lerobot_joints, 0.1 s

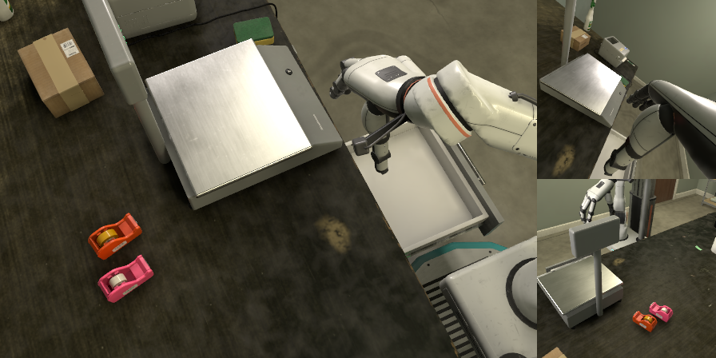R joints -52 -5 83 -58 95 24, 436 339 1093, 0 0 -100, 100 0 0, 136, tips 21 -15 175, 30 148 177, 6 149 178, -18 150 173, -40 147 146. Torso joints 283. Camera 69 652 1912, 38 -14 -92, -39 -92 -2
{"j1.pos": -52.5, "j2.pos": -5.4, "j3.pos": 83.1, "j4.pos": -57.6, "j5.pos": 94.7, "j6.pos": 23.6, "grip.pos": 100, "thumb_x.pos": 21.2, "thumb_y.pos": -15.5, "thumb_z.pos": 175.3, "index_x.pos": 29.9, "index_y.pos": 148.4, "index_z.pos": 177.0, "middle_x.pos": 5.6, "middle_y.pos": 149.1, "middle_z.pos": 178.0, "ring_x.pos": -17.8, "ring_y.pos": 149.7, "ring_z.pos": 172.7, "little_x.pos": -39.9, "little_y.pos": 147.0, "little_z.pos": 145.9, "t1.pos": 283.2}

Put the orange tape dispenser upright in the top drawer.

{"j1.pos": -52.6, "j2.pos": -5.2, "j3.pos": 83.0, "j4.pos": -57.2, "j5.pos": 94.2, "j6.pos": 24.2, "grip.pos": 100, "thumb_x.pos": 21.2, "thumb_y.pos": -9.5, "thumb_z.pos": 176.3, "index_x.pos": 30.0, "index_y.pos": 142.4, "index_z.pos": 178.0, "middle_x.pos": 5.6, "middle_y.pos": 143.1, "middle_z.pos": 178.0, "ring_x.pos": -17.8, "ring_y.pos": 143.7, "ring_z.pos": 172.7, "little_x.pos": -39.9, "little_y.pos": 143.0, "little_z.pos": 147.9, "t1.pos": 283.2}
